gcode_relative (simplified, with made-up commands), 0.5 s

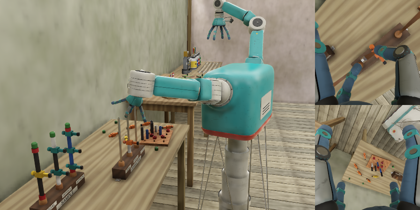R 316 -480 615, 0 0 -100, 0 100 0, 126, tips 0 -73 123, 72 0 123, 0 72 123, -72 0 123. L 465 304 288, 50 0 -86, 29 -94 17, 33, tips 0 23 123, 93 0 111, 0 -23 123, -93 0 112. Base. Camera -423 1373 728, 53 -80 -28, -84 -55 -2

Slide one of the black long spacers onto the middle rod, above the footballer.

T2 G91 G1 X12.3 Y-35.3 Z57.4 A0.4 B14.0 C-5.1 S33.7
T2 M100 (index) -1.0 0.0 0.9
T2 M100 (ring) -0.6 0.0 -1.3
